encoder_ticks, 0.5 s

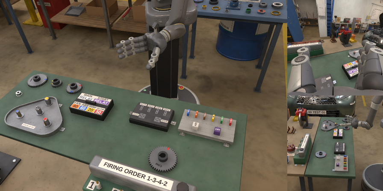R joints -23 34 -18 142 79 -88 117, 570 -170 329, 70 -71 -8, -71 -70 2, 152, tips 0 -92 176, 30 90 178, 0 90 178, -30 90 178. Torso joints 852. Base. Camera 1445 -110 914, -73 -3 -68, 2 100 -7
1787,2441,1840,3664,2950,1044,3381,152,0,-92,176,30,90,178,0,90,178,-30,90,178,852,0,0,2048

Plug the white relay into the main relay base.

1789,2439,1838,3667,2946,1043,3384,152,0,-92,176,30,90,178,0,90,178,-30,90,178,852,32,2,2113
